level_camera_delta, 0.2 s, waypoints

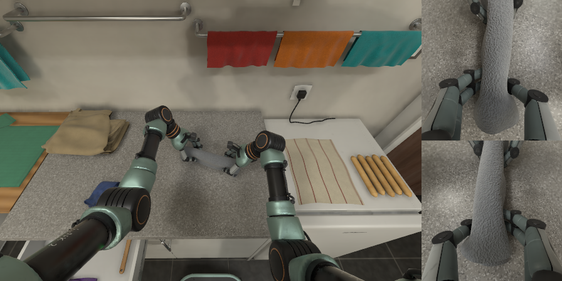R 64 656 419, -52 83 21, 24 -10 97, 33, tips 0 -28 146, 12 21 147, -12 23 147. L -61 655 465, 50 86 -4, -32 14 -94, 25, tips 0 24 146, 12 -19 147, -12 -18 147. Base. Head 0 50. Camera 837, 0 77 64, 100 0 0

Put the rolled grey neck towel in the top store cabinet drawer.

R500498500500500500490t500506500i500494500m500495500 L500498500500500500489t500494500i500506500m500506500 B500500500
